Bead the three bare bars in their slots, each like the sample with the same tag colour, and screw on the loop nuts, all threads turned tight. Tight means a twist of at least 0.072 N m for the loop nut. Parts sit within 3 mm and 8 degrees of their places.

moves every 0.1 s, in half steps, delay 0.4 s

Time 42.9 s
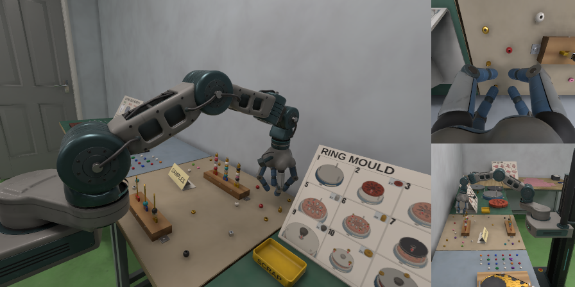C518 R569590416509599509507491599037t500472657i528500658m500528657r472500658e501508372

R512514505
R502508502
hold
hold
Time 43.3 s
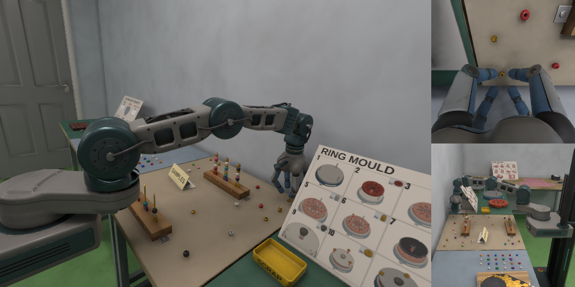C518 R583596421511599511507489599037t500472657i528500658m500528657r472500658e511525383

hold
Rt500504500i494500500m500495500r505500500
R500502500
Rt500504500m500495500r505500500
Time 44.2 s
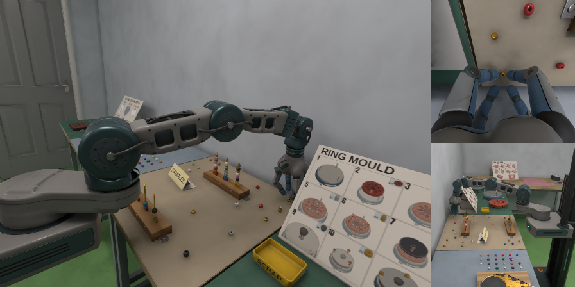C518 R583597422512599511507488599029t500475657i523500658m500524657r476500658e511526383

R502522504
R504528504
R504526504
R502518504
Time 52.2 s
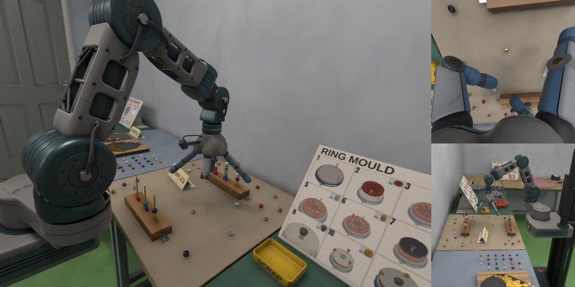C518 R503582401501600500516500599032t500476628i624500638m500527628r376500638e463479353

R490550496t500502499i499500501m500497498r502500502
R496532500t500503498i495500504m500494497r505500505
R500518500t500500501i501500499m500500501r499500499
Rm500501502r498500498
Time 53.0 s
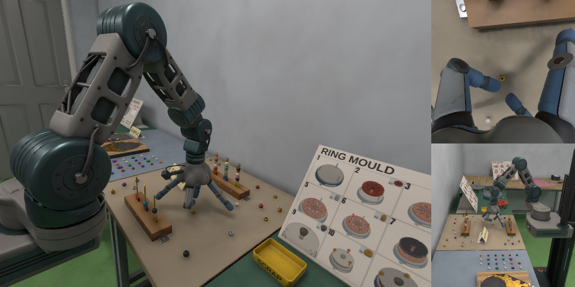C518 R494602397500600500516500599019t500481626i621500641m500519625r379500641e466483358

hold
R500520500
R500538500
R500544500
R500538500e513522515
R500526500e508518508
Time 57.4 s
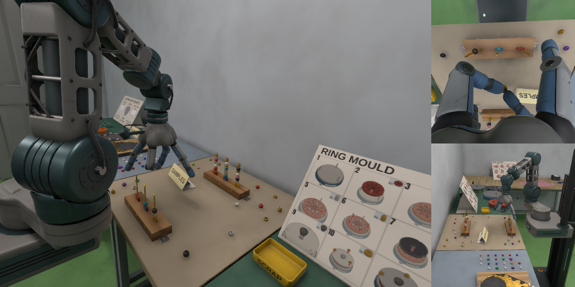C518 R463573400501600500511499599006t500488628i602500654m500513627r397500654e448473339

R486514501500498502500i499500500r505500502
R496508500500498502500
Rr502500500
Rr501500500
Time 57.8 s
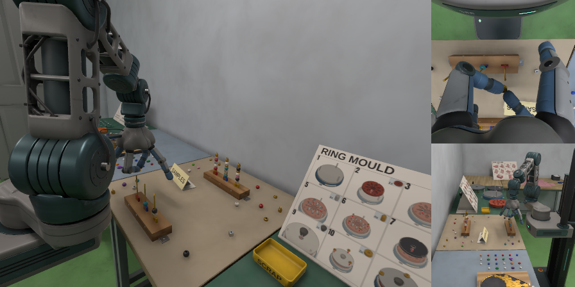C518 R448579401501600500509500600006t500488628i598500656m500513627r399500654e446473342

hold
hold
R500506500
R500512500
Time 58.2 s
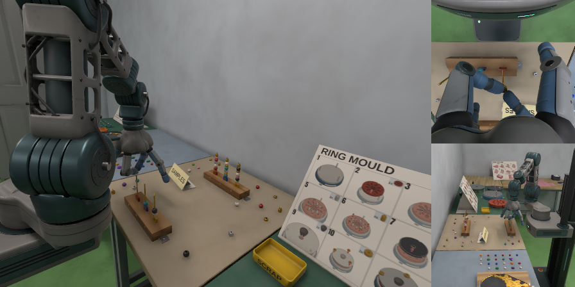C518 R447580401500600500508500600006t500488628i598500656m500513627r402500655e446473342

R500516500
R500518500
R500530500
R500544500
R500558500
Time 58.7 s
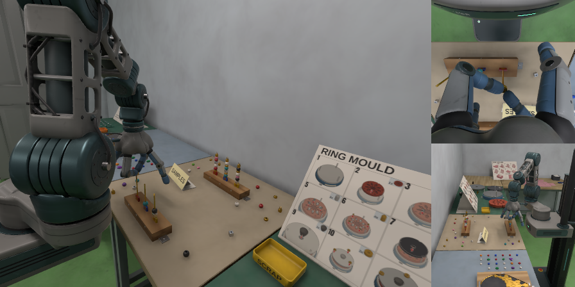C518 R447581401500600500508500600006t500488628i597500656m500513627r403500655e446473343

R500564500
R500556500
R500542500
R500522500
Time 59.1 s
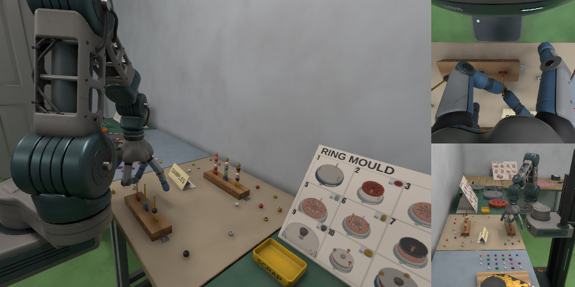C518 R447589401500600500508500600006t500488628i597500656m500513627r403500655e446474348

hold
R500500500
hold
Rm500497497
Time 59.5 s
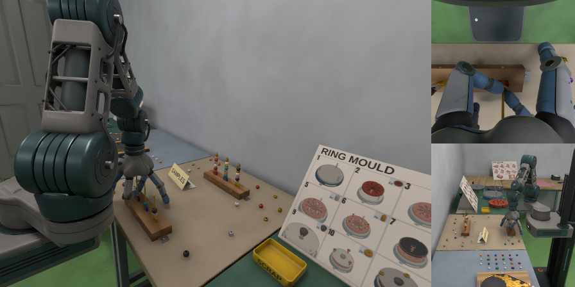C518 R447600401500600500508500600006t500488628i597500656m500513627r403500655e447477357

Rt500501499m500499499
R500502500t500499500m500501500
R500500500t500496500m500503500
R500494500t500494500m500506500
R500476500t500492500i513500493m500507500r488500494
R500456500i518500489m500506500r482500490
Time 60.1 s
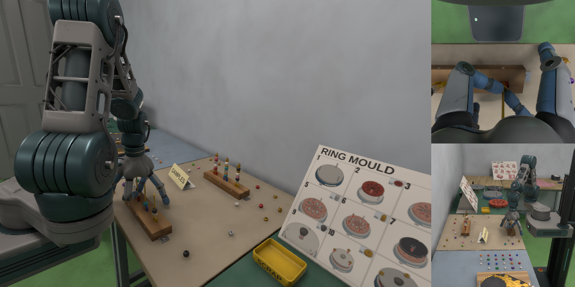C518 R447600401500600500508500600006t500488628i597500656m500513627r403500655e447477358

R500434500i520500488r484500491
R500422500i516500489r484500489
R500430502i510500492r489500491e494490450
R504448508498498500500i506500495r491500493
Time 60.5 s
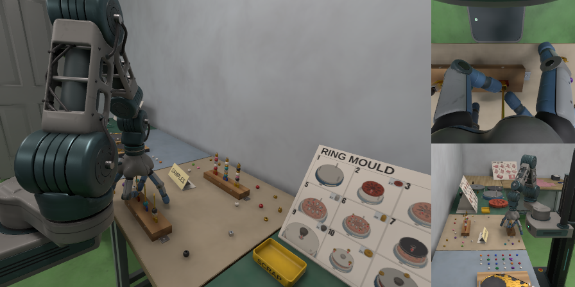C518 R447597401500600500508500600019t500481627i603500653m500519627r398500653e447475354

R511472527498496500500
R520492551500494500500i502500498
R522506575500492500500
R522512591500494500500r499500499
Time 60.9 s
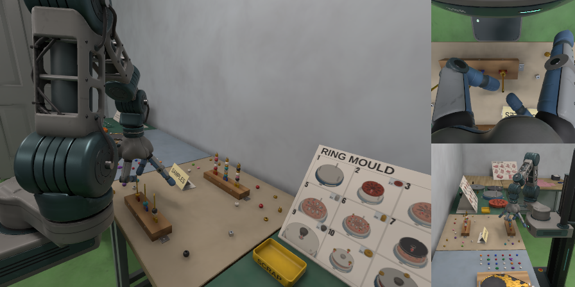C518 R447582402500600501508499600023t500479627i621500641m500521627r379500641e446473344

R517516601500494500500
R515516605500494500500
R515518605502492500500
R519520603502492498500
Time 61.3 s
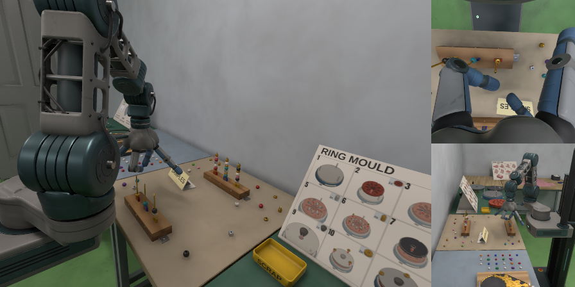C518 R450580411500600500503500600023t500479627i624500639m500521627r377500639e448474352

R527520599502494498500
R538520596502494500500e518542577
R552522589502492500500
R564522581502492498500
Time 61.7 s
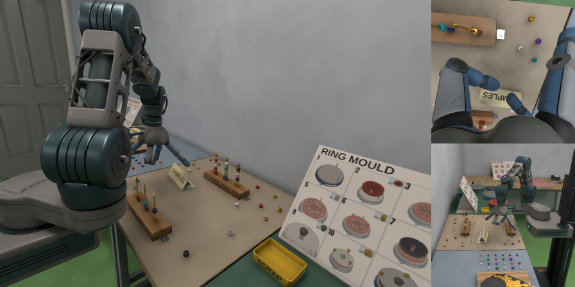C518 R454584433499600499498501600024t500479627i624500638m500521627r376500638e452480373

R570524577502494498500
R577524570502494498500
R581524566502494500500
R579524566502494500500
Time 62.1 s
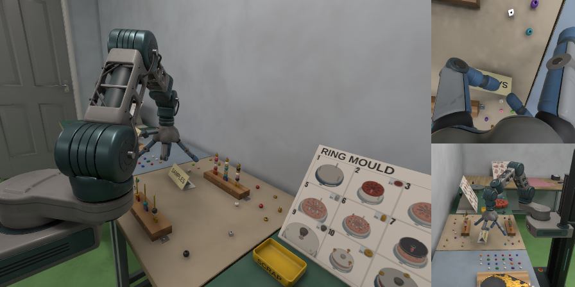C518 R464589455499600499492501600024t500479627i624500638m500521627r376500638e458491395

R571526567502492498500
R561528567504492498500e527556555
R544526554502494498500e518552545
R528524537502494498500
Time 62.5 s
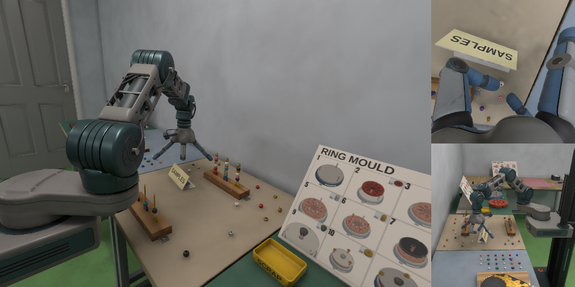C518 R478593469499600499488501599024t500479627i624500638m500521627r376500638e464498405

R513518521
R504512506
R502506500
hold
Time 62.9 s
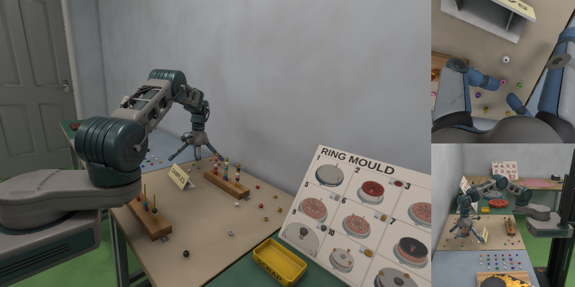C518 R491599482499600499483501599024t500479627i624500638m500521627r376500638e470509418

hold
hold
hold
R500520500
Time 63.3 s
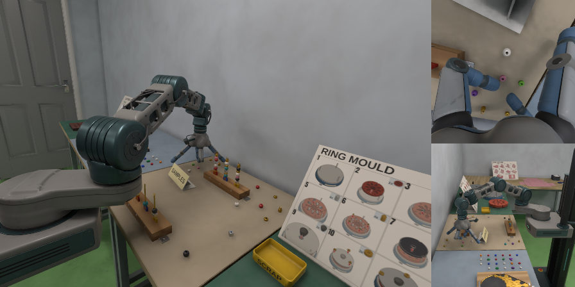C518 R492602485500600500481500598024t500479627i624500638m500521627r376500638e470512420

R500540500
R500548500
R500540500
R500526500
R500516500i501500499
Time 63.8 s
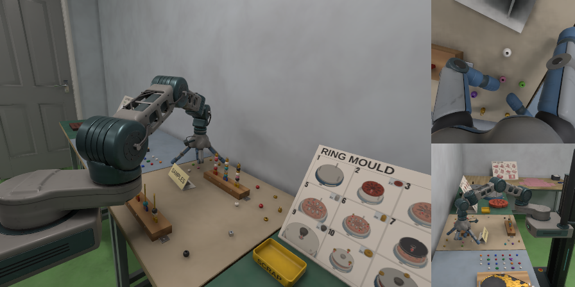C518 R492606485500600500481500598024t500479627i624500638m500521627r376500638e471514421

hold
hold
Ri498500502r503500503
Ri497500503
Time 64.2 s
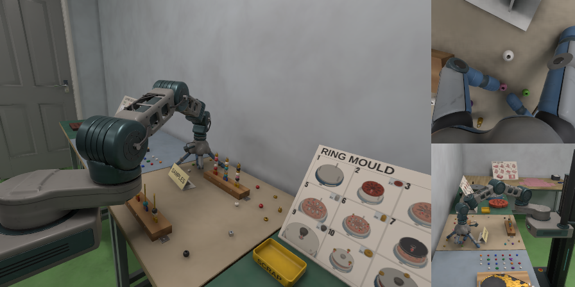C518 R492611485500600501481499598024t500479627i626500636m500521627r374500637e471516422

Rt500505500i496500504m500495500
Rr503500502
Rt500505500m500495500
Rt500505500i497500503m500495500
Rt500505500m500495500r503500503
Rt500505500m500495500
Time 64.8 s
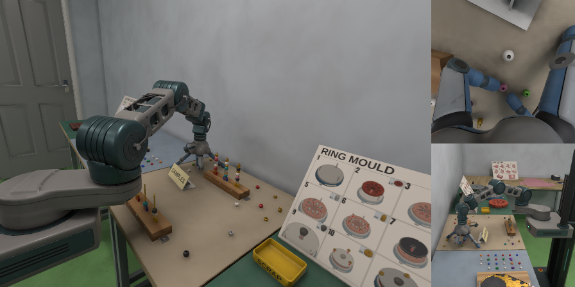C518 R492611485500600501481499598019t500481628i628500635m500519627r373500636e471517422

Rt500505500m500495500
Rt500500499m500499499
Rt500501498i495500505m500497497r504500504
Rt500502497i493500507m500495495r507500506
